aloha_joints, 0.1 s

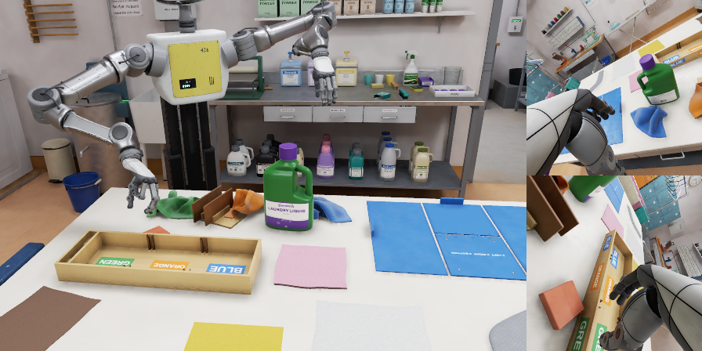R joints 32 73 -59 115 23 -47 29, 618 -386 134, 24 -38 -90, 82 58 -3, 55, tips 13 16 134, 26 86 135, 7 86 135, -10 44 71. L joints 88 99 -92 138 66 -48 55, 542 336 365, 0 0 -100, -97 26 0, 104, tips 9 10 133, 25 -112 135, 7 -113 135, -11 -113 131. Torso joints 892. Base. Camera 1878 -572 746, -82 40 -40, 45 89 -4
[1.531, 1.735, -1.598, 2.405, 1.148, -0.832, 0.961, 1.00, 0.009, 0.010, 0.133, 0.025, -0.112, 0.135, 0.007, -0.113, 0.135, -0.011, -0.113, 0.131, 0.555, 1.267, -1.029, 2.010, 0.405, -0.822, 0.499, 0.53, 0.013, 0.016, 0.134, 0.026, 0.086, 0.135, 0.007, 0.086, 0.135, -0.010, 0.044, 0.071, 0.892, 0.000, 0.000, 0.000]

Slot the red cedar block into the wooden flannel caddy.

[1.531, 1.735, -1.598, 2.405, 1.148, -0.832, 0.961, 1.00, 0.009, 0.010, 0.133, 0.025, -0.112, 0.135, 0.007, -0.113, 0.135, -0.011, -0.113, 0.131, 0.527, 1.173, -1.033, 2.017, 0.233, -0.991, 0.585, 0.71, 0.011, 0.005, 0.133, 0.026, 0.097, 0.135, 0.007, 0.097, 0.135, -0.010, 0.044, 0.071, 0.892, 0.000, 0.000, 0.000]
